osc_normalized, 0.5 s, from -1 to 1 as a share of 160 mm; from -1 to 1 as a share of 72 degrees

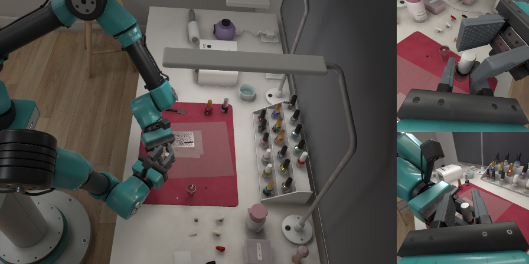R 659 -11 169, 50 86 7, 86 -50 1, 32. L 662 -2 119, 46 -80 -39, -87 -50 -1, 27. Camera 742 -639 1136, 1 60 -80, 100 6 6

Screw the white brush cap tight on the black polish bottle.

[-0.166, -0.330, 0.097, 0.000, 0.000, 0.000, 0.31, 0.010, -0.001, 0.000, 0.000, 0.000, 0.000, 1.00]
